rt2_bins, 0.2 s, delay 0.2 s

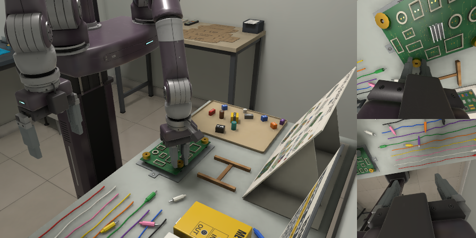R 299 -428 243, 0 1 -100, 0 -100 -1, 94. L 404 -131 40, 0 0 -100, 55 84 0, 23. Base. Camera 833 -739 606, -50 71 -50, 82 57 -2

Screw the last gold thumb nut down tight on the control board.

0 128 128 128 128 128 128 0 128 128 128 128 128 145 167 128 128 128
